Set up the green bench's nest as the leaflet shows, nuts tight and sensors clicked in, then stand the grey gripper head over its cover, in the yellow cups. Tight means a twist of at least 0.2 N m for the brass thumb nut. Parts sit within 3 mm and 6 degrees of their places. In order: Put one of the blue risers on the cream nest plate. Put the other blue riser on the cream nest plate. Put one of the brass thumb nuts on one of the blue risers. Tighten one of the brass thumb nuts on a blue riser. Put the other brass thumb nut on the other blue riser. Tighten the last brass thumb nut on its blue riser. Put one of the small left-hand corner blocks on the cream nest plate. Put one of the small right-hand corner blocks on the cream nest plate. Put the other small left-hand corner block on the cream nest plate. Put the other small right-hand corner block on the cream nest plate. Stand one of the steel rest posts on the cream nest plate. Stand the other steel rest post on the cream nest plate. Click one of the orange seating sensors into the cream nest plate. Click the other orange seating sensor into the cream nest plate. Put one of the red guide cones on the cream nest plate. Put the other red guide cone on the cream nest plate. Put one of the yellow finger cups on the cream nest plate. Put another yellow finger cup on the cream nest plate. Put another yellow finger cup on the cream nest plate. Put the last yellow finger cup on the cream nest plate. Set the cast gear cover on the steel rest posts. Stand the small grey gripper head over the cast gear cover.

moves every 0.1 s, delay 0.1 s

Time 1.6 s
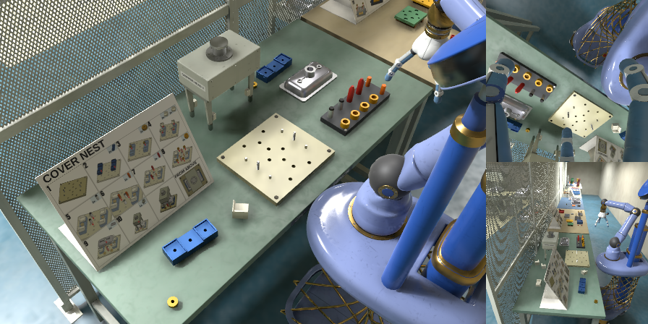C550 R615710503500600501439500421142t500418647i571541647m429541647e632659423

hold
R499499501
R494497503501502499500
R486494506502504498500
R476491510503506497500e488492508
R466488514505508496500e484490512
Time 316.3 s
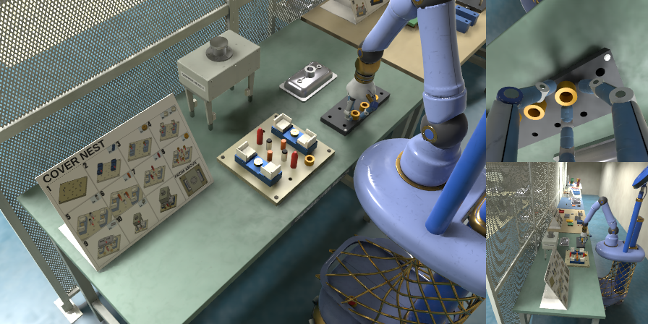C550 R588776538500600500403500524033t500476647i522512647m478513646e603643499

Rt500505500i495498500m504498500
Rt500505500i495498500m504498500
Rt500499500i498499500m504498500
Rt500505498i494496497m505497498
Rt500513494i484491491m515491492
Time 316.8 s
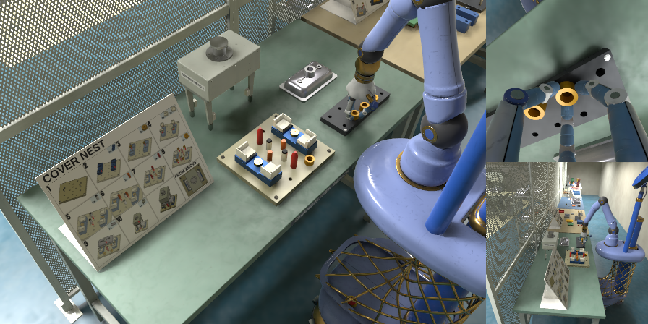C550 R588776538500600500403500524026t500480647i518510647m481511647e603643499

Rt500521489i475486484m523486485
R501499500t500522488i474485483m525485483
R500494501t500521489i475486484
R500489501
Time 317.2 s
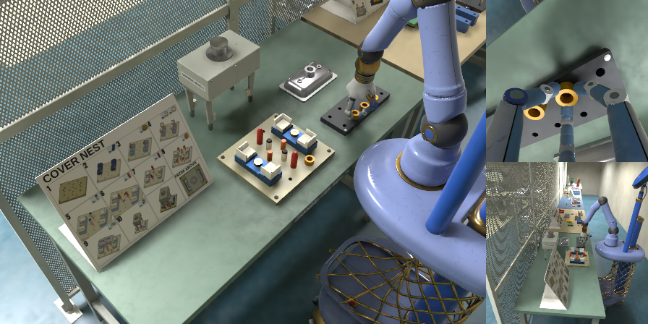C550 R588776538500600500403500524022t500482646i516509646m482510646e603643499

R500485500t500514493i482491490m519489489
R498482500500499500500t500516493i480490489m520488488
R492473500500496500500t500514494i483491491m518489490
R482467501500492500500
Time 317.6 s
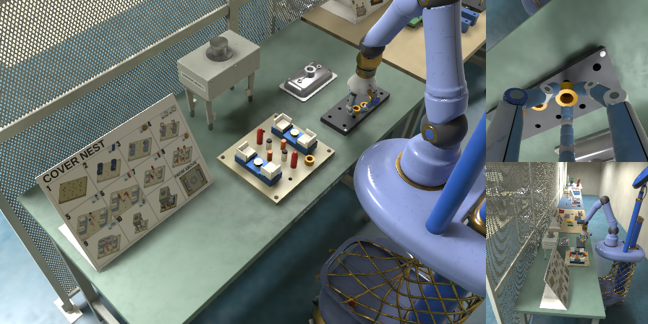C550 R588770538500600500403500524022t500482646i516509646m482510646e606641494

R465470503500487500500t500515492i482490489m520489488
R450478504500482499500t500518491i479489487m522488486
R440488505499478499500t500519489i477487485m524486484
R437495504499475500500t500520489i476487484m525485483
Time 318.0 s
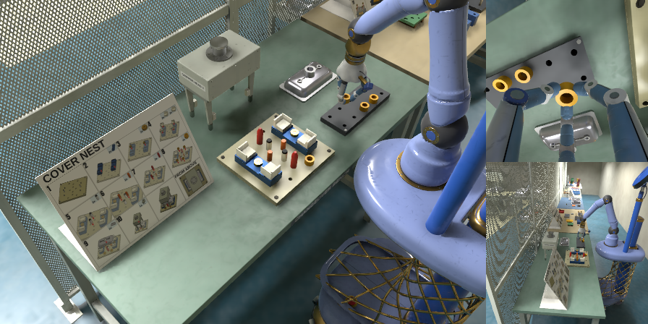C550 R577759539500600501401500511022t500482646i516509646m482510646e605639488

R437499503500473501500
R437500501500471501500
R436500498500470501500
R437500495500470501500
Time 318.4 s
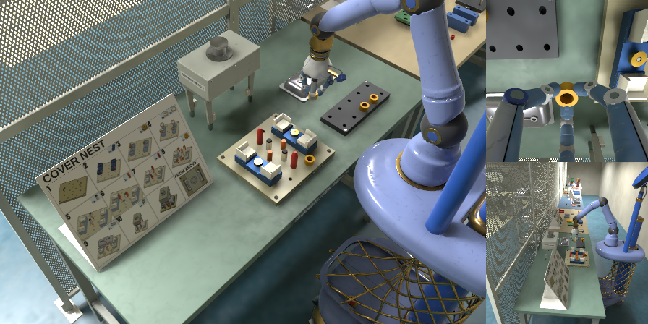C550 R551757540501600500403501474022t500482646i516509646m482510646e594645494

R439500487500471501500e471518505
R443501477500473501500e472516499
R452506466500477501500
R463514460500480502500
